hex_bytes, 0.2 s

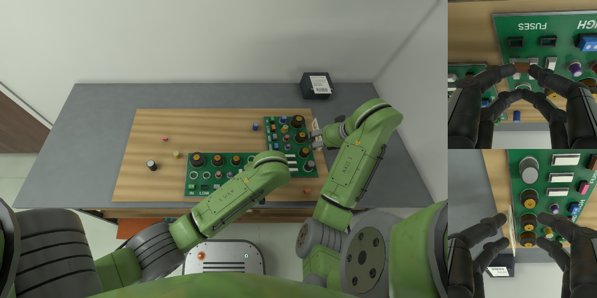R 339 600 369, 0 94 34, -100 0 -1, 37, tips 18 -27 146, 18 26 146, -18 26 147, -18 -26 147. L 111 669 280, 1 94 35, -100 -1 5, 13, tips 18 14 146, 18 -15 146, -18 -4 145, -18 5 145. Base. Head 0 60. Camera 745, 0 87 50, 100 0 0

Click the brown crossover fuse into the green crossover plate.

8007FC802800800800B4C8008008008008008008008008008008008008AA79B8337DE80C773FFF800800800800800800800800800800800800800800800800800
